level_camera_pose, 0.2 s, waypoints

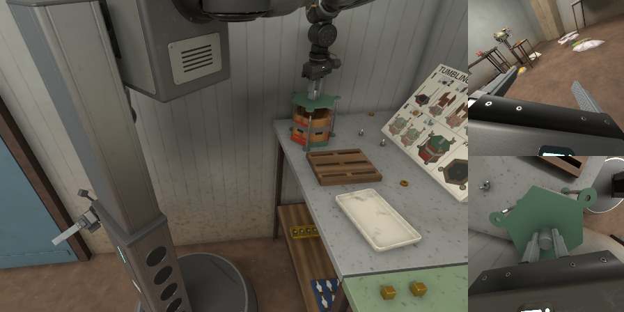R 281 390 942, -1 100 -1, -79 -1 -62, 25. L -588 675 543, -68 14 -72, -49 63 60, 110. Base. Camera 1422, -3 57 82, 100 5 0
R570598486499600499421499438025 L353669386432514428451563560110 B500500500

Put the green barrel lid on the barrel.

R571599484499600499421499438000 L353669385432514428451563560110
